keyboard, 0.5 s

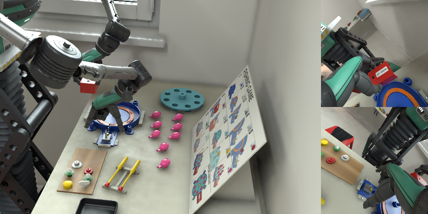R -143 707 1058, -1 100 0, -100 -1 10, 69, tips 15 -10 124, 15 104 124, 6 43 75, -10 40 66, -21 39 60. L -217 634 1235, 0 100 -1, 100 0 -9, 47, tips 15 -16 124, 24 -78 126, 6 -78 126, -10 -43 56, -22 -42 51. Base. Camera 1549, 3 51 86, 100 -5 0

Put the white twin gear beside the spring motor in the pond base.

R> a43 r4 s82 l1 x33 thumb 1 20 0 index 0 -19 0 L> x15
